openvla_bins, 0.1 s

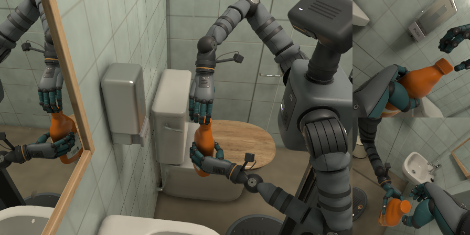R 98 -10 957, 0 76 65, -13 64 -75, 53, tips 15 13 125, 21 80 125, 4 80 125, -12 81 122, -27 83 110. L 101 97 1047, -25 -62 75, 97 -16 19, 54, tips 14 -13 124, 21 -82 125, 4 -82 125, -13 -82 122, -28 -81 109. Camera 1696, 0 -77 -64

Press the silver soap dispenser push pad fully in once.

124 126 124 123 120 135 138 128 128 128 128 128 128 128 128 128 128 128 128 128 128 128 124 130 125 128 125 126 104 128 128 128 128 128 128 128 128 128 128 128 128 128 128 128
